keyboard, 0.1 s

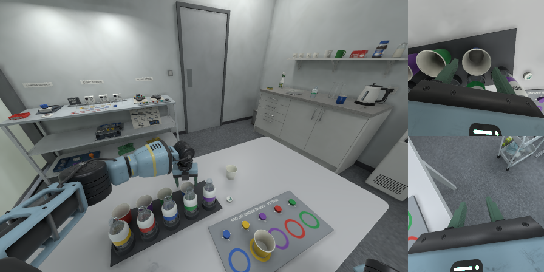R 505 589 102, 57 82 5, 10 -1 -100, 44. L -86 540 473, -2 100 6, 100 1 8, 78. Base. Camera 647, 0 49 87, 100 0 0

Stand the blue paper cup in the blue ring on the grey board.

L> f13 w2 x5
